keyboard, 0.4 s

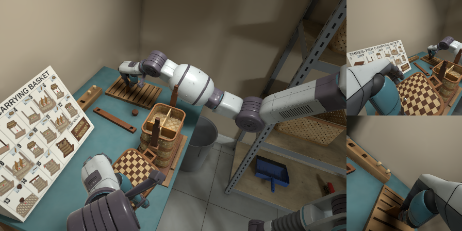R -110 727 943, -3 94 33, -87 -19 46, 0, tips 21 45 153, 25 63 155, 9 54 85. L -48 541 309, 31 87 39, 75 3 -66, 119, tips 23 21 149, 30 -123 154, 7 -117 155. Base. Camera 795, 10 69 71, 99 -15 0

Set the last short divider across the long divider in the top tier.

R> d15 r48 s29 q8 l1 middle 0 1 -3 L> x13
